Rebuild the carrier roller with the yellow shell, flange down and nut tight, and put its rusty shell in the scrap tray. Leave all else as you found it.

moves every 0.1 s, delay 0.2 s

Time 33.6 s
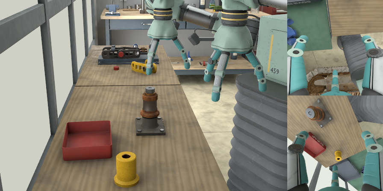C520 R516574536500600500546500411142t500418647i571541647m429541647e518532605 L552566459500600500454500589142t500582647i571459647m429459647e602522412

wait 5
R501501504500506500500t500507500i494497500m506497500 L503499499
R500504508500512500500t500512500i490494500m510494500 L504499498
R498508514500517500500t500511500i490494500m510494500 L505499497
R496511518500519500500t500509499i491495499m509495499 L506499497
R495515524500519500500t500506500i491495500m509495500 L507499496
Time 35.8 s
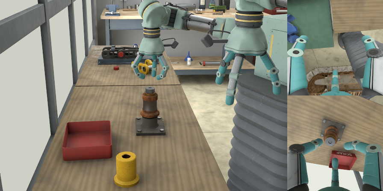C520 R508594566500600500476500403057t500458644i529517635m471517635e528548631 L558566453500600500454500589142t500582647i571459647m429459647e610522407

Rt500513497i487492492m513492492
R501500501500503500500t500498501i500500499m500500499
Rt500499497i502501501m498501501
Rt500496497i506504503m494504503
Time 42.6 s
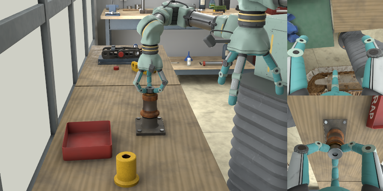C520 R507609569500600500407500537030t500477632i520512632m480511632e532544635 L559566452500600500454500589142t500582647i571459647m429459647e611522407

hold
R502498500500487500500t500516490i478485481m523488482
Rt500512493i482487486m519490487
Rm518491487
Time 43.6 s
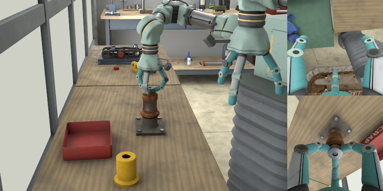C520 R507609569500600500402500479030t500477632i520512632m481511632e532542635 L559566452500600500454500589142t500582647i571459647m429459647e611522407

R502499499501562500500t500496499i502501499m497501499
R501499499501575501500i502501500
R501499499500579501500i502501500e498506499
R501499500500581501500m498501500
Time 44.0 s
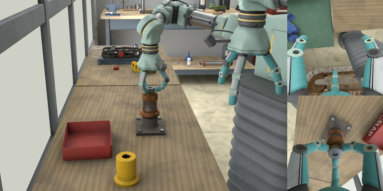C520 R507609569500600500401500511036t500473632i523513633m479513632e532543635 L560566452500600500454500589142t500582647i571459647m429459647e611522407

R501498500500581501500
R502498500500582500500t500500501
R502498500500582500500e498504498
R501499500500582500500
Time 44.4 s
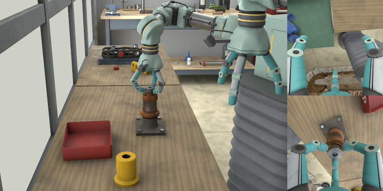C520 R507609569500600500444500583040t500471632i524514633m476514632e532545635 L559566452500600500454500589142t500582647i571459647m429459647e611522407

R501499500500582500500
R501499500500582500500
R502498500500582501500
R502498499500582501500
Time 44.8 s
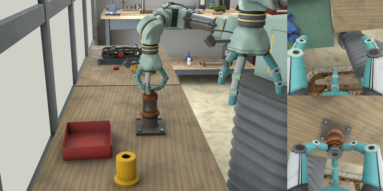C520 R507609569500600500529500596041t500472633i525514633m476514632e532547635 L560566452500600500454500589142t500582647i571459647m429459647e611522407

R502498499500582500500
R501499499500582500500e498506499
R501499500500582500500
R501499500500582500500
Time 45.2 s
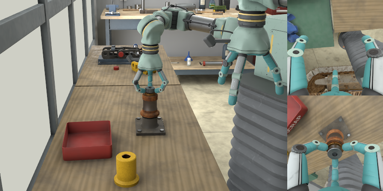C520 R507609569500600500593500538041t500472633i525514633m476514632e532550636 L560566452500600500454500589142t500582647i571459647m429459647e611522407

R501498500500582500500
R502498500500582500500
R502498500500582500500e498506498
R502499500500582500500
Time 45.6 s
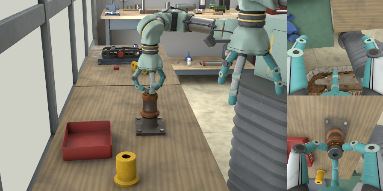C520 R507609569500600500588500452041t500472633i525514633m476514632e531552636 L559566452500600500454500589142t500582647i571459647m429459647e611522407

R502499499500582500500
R501499499500582500500
R501498499500568500500
R501498500500545500500
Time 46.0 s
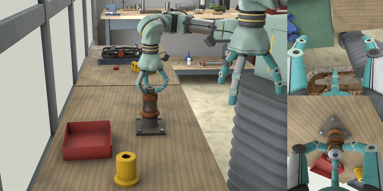C520 R507609569500600500518500402041t500472633i525514633m476514632e531554636 L560566452500600500454500589142t500582647i571459647m429459647e611522407

hold
hold
hold
hold
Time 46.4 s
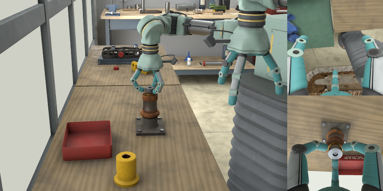C520 R507609569500600500459500409041t500472633i525514633m476514632e531556635 L559566452500600500454500589142t500582647i571459647m429459647e611522407

Rt500505500i496498500m503498501
R502499500500499500500t500506500i495497500m504498501
R502499500500497500500
R502498500500492500500t500499499i499500499m501499499
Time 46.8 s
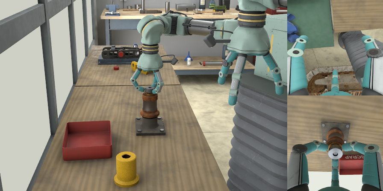C520 R507609569500600500457500410037t500474633i523513633m477513633e531556635 L560566452500600500454500589142t500582647i571459647m429459647e611522407

R502498500500472500500t500504496i491495494m508495494e498494498 Le499502500
R501498500500449500500t500510494i484490489m516491489
R501498500500431500500t500511494i483489489m517491489
R502497500500422500500i484490489
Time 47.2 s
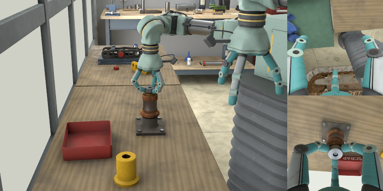C520 R507609569500600500472500404031t500477631i520513632m479511632e531555636 L559566452500600500454500589142t500582647i571459647m429459647e611522407

R502497500500419500500t500511494i482489488m518490488
R502497500500417500500t500512493i481489486m519490487
R502497500500417500500t500513492i480488485m520489485e499490498
R502497500500417500500
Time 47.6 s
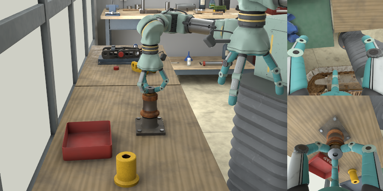C520 R507609569500600500551500414030t500477631i520512632m480511632e531553636 L559566452500600500454500589142t500582647i571459647m429459647e611522407

R502497500500417500500t500512493i482489486m519490487
R502497500500417500500i482489487m518490487
R502497500500417500500t500511494i483490488m518491488
R502497500500417500500m517491488
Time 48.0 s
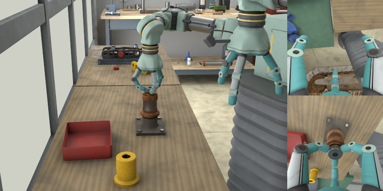C520 R507609569500600500599500487030t500477631i520512632m479511632e531550635 L559566452500600500454500589142t500582647i571459647m429459647e611522407

R502496500500417500500i484490488m517491489
R502496500500417500500t500510494e499491497
R502496500500417500500e500490499
R502496500500417500500i484491489m516492489e499490497
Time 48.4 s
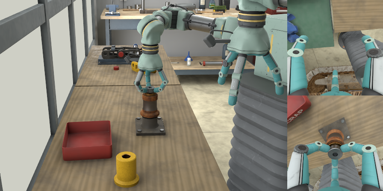C520 R507609569500600500572500569030t500477631i520512632m480511632e531549635 L559566452500600500454500589142t500582647i571459647m429459647e611522407

R502496500500417500500e499491497
R502496500500418500500m515493490e499492497
R502496500500418500500i485492490e499492497
R502496500500417500500e499492497
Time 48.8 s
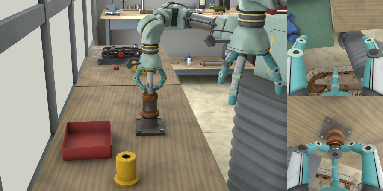C520 R507609569500600500491500600030t500477631i520511632m480511632e532546636 L559566452500600500454500589142t500582647i571459647m429459647e611522407

R502496500500417500500e499491497
R502496500500417500500
R502496500500417500500
R502496500500421500500
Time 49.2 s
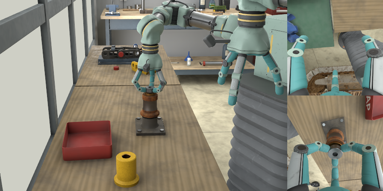C520 R507609569500600500417500555030t500477631i520511632m480511632e532544635 L559566452500600500454500589142t500582647i571459647m429459647e611522407

R502496500500442501500
R502496500500466501500t500509495m514492491
hold
hold
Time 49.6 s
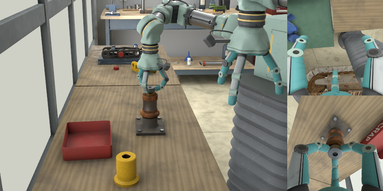C520 R507609569500600500402500481030t500477631i520511632m480511632e532542635 L559566452500600500454500589142t500582647i571459647m429459647e611522407

hold
Ri485493490m514493491
R502496500500502500500t500505498i492496496m507496496
R502496500500504500500t500499500i499500500m501500500
R502496500500518500500t500498500i501500500m499501500
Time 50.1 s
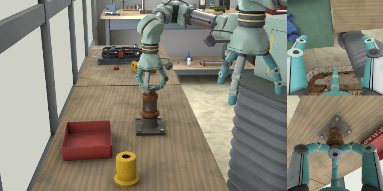C520 R507608569500600500404500473030t500477631i520512632m480511632e532542635 L559566452500600500454500589142t500582647i571459647m429459647e611522407

R502497500500540500500t500497500i502501500m498501500
R501498500500562500500t500496500i503502499m497501499
R501499500500575500500t500497500
R501499500500580500500e498505499
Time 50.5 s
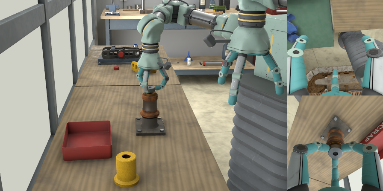C520 R507608569500600500401500488034t500475632i522512633m478513633e532542635 L560566452500600500454500589142t500582647i571459647m429459647e611522407

R501499500500582500500m499501500
R501499500500582500500
R502499500500583500500
R502499500500583500500t500500501
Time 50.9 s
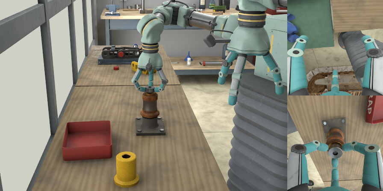C520 R507608569500600500424500565040t500472632i524514632m476513632e532544635 L559566452500600500454500589142t500582647i571459647m429459647e611522407

R502498499500583500500
R501498499501583500500e497503497
R501499500501582500500
R501499500501582500500
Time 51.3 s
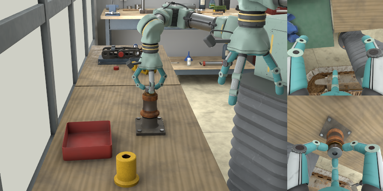C520 R507608569500600500504500600040t500472632i524514632m476514632e532547636 L560566452500600500454500589142t500582647i571459647m429459647e611522407

R502499500500582500500
R502498500500583501500
R502498499500583501500
R501499499500583500500
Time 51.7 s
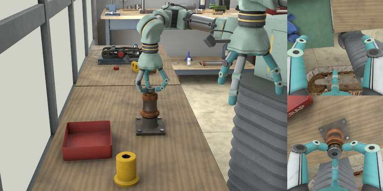C520 R507608569500600500580500559040t500472633i524514632m476514632e532548635 L559566452500600500454500589142t500582647i571459647m429459647e611522407

R502499499500583500500e498506499
R501499500500583500500
R501498500500583500500
R502499500500582500500
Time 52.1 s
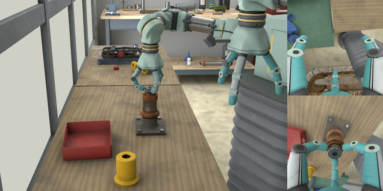C520 R507608569500600500597500474040t500472633i524514632m476514632e531551636 L560566452500600500454500589142t500582647i571459647m429459647e611522407

R501499500500582500500
R502499500500582500500e498505497
R501499500500583500500
R502499500500570500500
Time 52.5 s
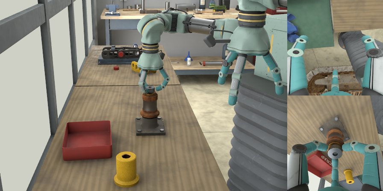C520 R507608569500600500540500408040t500472633i524514632m476514632e531553636 L560566452500600500454500589142t500582647i571459647m429459647e611522407

R501498499500546500500
R501498499
hold
hold
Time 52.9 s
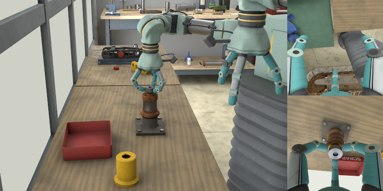C520 R507608570500600500464500407040t500472633i524514632m476514632e531555636 L560566452500600500454500589142t500582647i571459647m429459647e611522407

hold
Rt500504500i497498500m503498500
R502498500500499500500t500505500i496498500m504498500
R502498500500497500500t500505500i496498500
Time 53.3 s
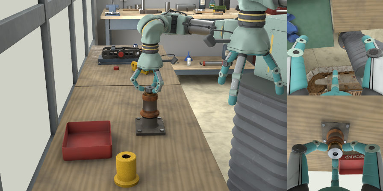C520 R507608569500600500457500409040t500472633i524514632m476514632e531555635 L559566452500600500454500589142t500582647i571459647m429459647e611522407

R502498500500492500500t500503500i496498500m504498500
R502498500500472500500t500505496i490494494m510494494
R501498500500449500500t500513491i481488485m520489485
R501498500500431500500t500517488i477485480m525486479
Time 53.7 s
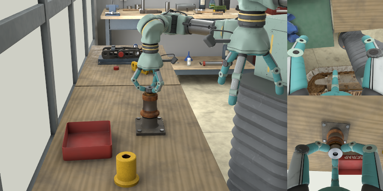C520 R507608569500600500462500408032t500477633i521513633m479512633e531555635 L559566452500600500454500589142t500582647i571459647m429459647e611522407

R502497500500422500500t500515490i480487483m522488482
R502497500500419501500t500513492i481488485m520489485
R502497500500417500500t500512492i482489486m519489486e499490498
R502497500500417500500t500511493i483490488m517490488
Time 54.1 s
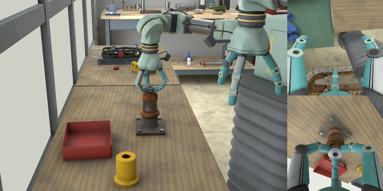C520 R507608569500600500531500405029t500478631i520512631m480511632e531553635 L559566452500600500454500589142t500582647i571459647m429459647e611522407

R502497500500417500500t500510494i484490489m516491489
R502497500500417500500i485491489
R502497500500417500500t500509495i486491491m515492490
R502497500500417500500
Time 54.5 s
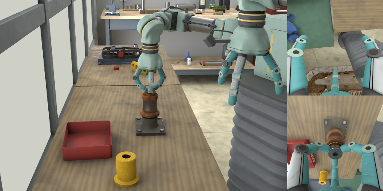C520 R507608569500600500594500465029t500478632i519512632m480511632e531551635 L559566452500600500454500589142t500582647i571459647m429459647e611522407

R502497500500417500500i487492491
R502497500500417500500e500490499
R502497501500417500500t500509495m514493491
R502496501500418500500
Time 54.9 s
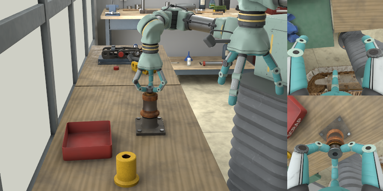C520 R507608569500600500586500552029t500477632i519511632m480511632e531549635 L559566452500600500454500589142t500582647i571459647m429459647e611522407

R502496501500418500500
R502496500500417500500t500509495
R502496500500417500500
R502496500500417500500
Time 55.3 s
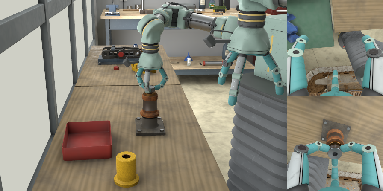C520 R507608569500600500513500599029t500477632i520511632m480510632e532547636 L559566452500600500454500589142t500582647i571459647m429459647e611522407

R502496500500417500500e499490497
R502496500500417500500e499488496
R502496500500417500500i488493492m513494492
R502496500500417500500
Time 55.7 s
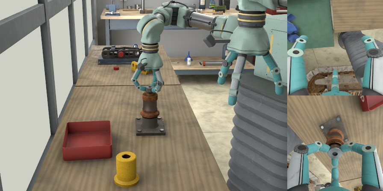C520 R507608569500600500431500572029t500477632i520511632m480511632e532545636 L559566452500600500454500589142t500582647i571459647m429459647e611522407

R502496500500422500500
R502496500500442501500
hold
R502496500500486501500
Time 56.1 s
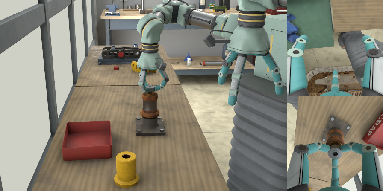C520 R507608569500600500400500493029t500477632i520511632m481511632e532542635 L559566452500600500454500589142t500582647i571459647m429459647e611522407

hold
hold
hold
hold
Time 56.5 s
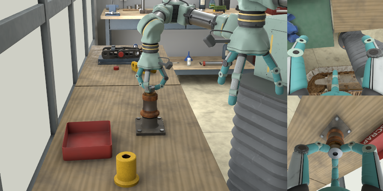C520 R507608569500600500404500473029t500477632i520511632m481511632e532542635 L559566452500600500454500589142t500582647i571459647m429459647e611522407

R502496500500502500500t500504498i493496496m507496496
R502496500500508500500t500501500i499500500m501500500
R502496500500529500500t500498500i501501500m499501500
R502497500500552500500t500497500i502501500m498501500
R501498500500570500500t500496499i502502499m497501499
R501499500500578500500
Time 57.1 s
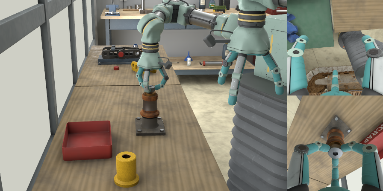C520 R507607569500600500402500482032t500476632i522512633m480513633e532542635 L559566452500600500454500589142t500582647i571459647m429459647e611522407

R501499500500581500500i501501499e498505499
R501499500500582500500t500499500i501501500m498501500
R502499500500583500500t500499501
R502499500500583500500
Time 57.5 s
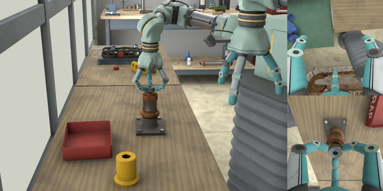C520 R507607569500600500417500556038t500473631i524514632m477513632e532544635 L560566452500600500454500589142t500582647i571459647m429459647e611522407

R502499500500583500500i501500501
R501498499500583500500m500500501
R501498499500583500500e497503496
R501499499500582500500
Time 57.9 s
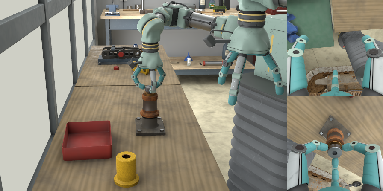C520 R507607570500600500493500600041t500472632i524514632m476514632e532546636 L560566452500600500454500589142t500582647i571459647m429459647e611522407

R502499500501582500500
R502499500501582500500
R502499500501583500500
R501498500500583501500
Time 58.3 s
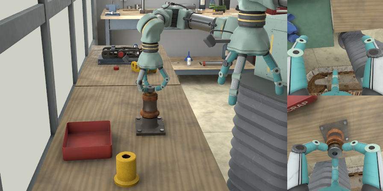C520 R507607569500600500573500568041t500472632i525514633m476514633e532547636 L559566452500600500454500589142t500582647i571459647m429459647e611522407

R501498500500583501500
R502498500500583500500
R502499500500583500500e498506498
R502499499500583500500
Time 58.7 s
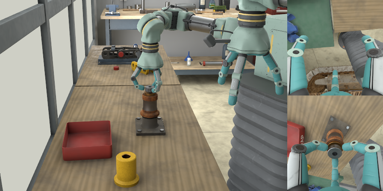C520 R507607570500600500599500485041t500472632i525514633m476514633e531550636 L559566452500600500454500589142t500582647i571459647m429459647e611522407

R501499499500582500500
R501499499500582500500
R501499500500582500500
R502499500500579500500
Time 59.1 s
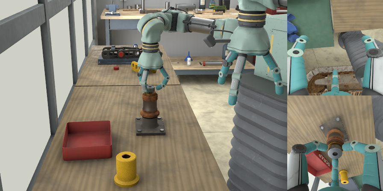C520 R507608569500600500550500413041t500472632i525514633m476514633e531552636 L560566452500600500454500589142t500582647i571459647m429459647e611522407

R502498500500558500500e499503498
R501498500500534500500
hold
hold
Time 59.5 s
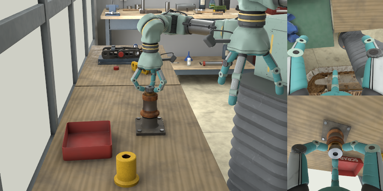C520 R507608569500600500469500405041t500472632i525514633m476514633e531555635 L559566452500600500454500589142t500582647i571459647m429459647e611522407

hold
hold
R502499499t500505500i495498500m505497500
R502500499500499500500
R502500499500497500500t500505500i495498500
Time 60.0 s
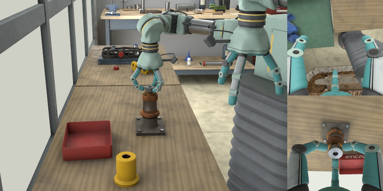C520 R507608570500600500457500409041t500472632i525514633m476514633e531554636 L560566452500600500454500589142t500582647i571459647m429459647e611522407

R502499499500492500500t500503500i500499500m500500499
R502499500500472501500t500502498i494496497m507496496
R501499500500449501500t500510494i484490489m518490488
R501498500500430501500t500516489i476486480m526486480
